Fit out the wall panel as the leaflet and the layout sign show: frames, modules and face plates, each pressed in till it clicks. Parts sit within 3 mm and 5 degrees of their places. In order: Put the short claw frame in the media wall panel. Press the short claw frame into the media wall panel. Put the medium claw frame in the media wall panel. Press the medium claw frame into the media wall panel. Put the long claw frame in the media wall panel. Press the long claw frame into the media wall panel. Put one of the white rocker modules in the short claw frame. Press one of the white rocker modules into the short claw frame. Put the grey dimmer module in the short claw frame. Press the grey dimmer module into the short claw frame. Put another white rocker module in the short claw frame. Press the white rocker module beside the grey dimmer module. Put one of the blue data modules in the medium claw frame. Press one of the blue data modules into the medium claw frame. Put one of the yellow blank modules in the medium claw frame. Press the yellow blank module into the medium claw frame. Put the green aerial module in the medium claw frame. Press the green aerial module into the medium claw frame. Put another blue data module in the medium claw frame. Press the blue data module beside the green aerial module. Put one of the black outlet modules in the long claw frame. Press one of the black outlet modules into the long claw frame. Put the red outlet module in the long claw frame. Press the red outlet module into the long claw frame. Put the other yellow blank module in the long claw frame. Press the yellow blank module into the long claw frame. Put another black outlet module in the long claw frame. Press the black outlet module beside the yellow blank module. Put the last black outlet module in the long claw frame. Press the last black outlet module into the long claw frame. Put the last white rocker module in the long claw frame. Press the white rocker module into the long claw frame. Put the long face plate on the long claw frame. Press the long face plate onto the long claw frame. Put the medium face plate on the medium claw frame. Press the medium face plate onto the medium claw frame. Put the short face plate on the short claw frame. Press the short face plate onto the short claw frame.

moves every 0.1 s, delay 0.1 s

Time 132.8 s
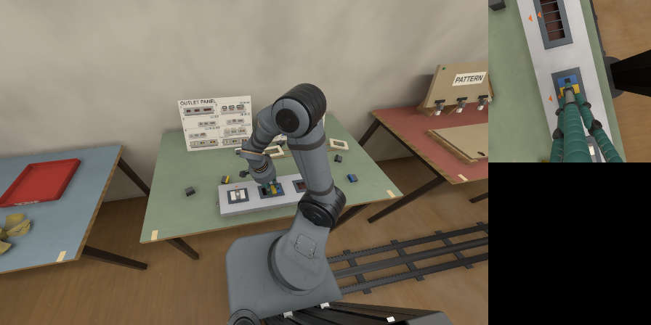C550 R534670346535593506559483421026e529550323

R502500500
R505488501
R520480504
R537480507500500501500
R550489510500501501500
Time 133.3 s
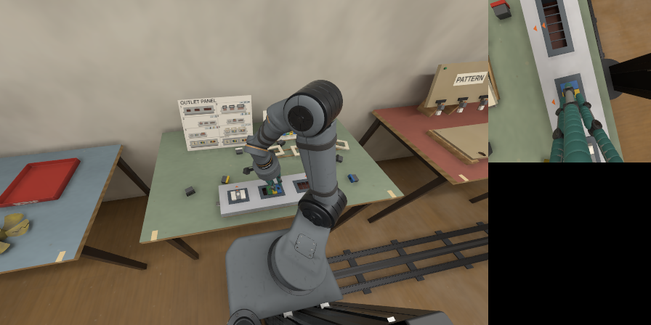C551 R540664347535593505559482421026e535547320

R557497513500501501540e539499495
R558500513500501501540
R559500512500501501540
R559500513500501501538
R559500514500501501500
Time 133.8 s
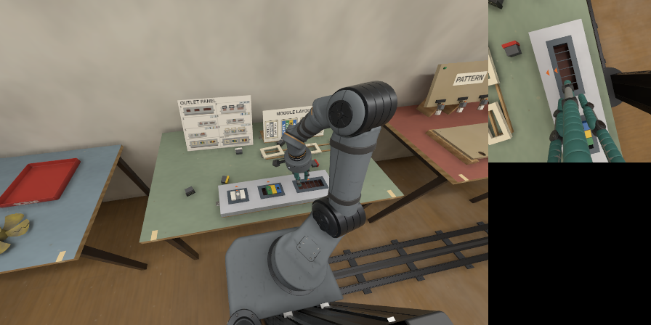C551 R571663353532595504558484420042e556545317

R559500514500501501500
R559500513501502501500
R559500513
R559500514501501501500
R559500514500501501500
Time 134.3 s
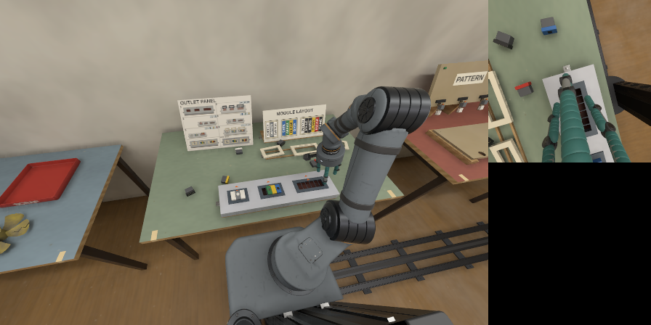C551 R604663359529596503557485419069e574548318

R560499514500501500500
R560499514501501500500
R559501514501501501500
R555508513
R547516511500501500500
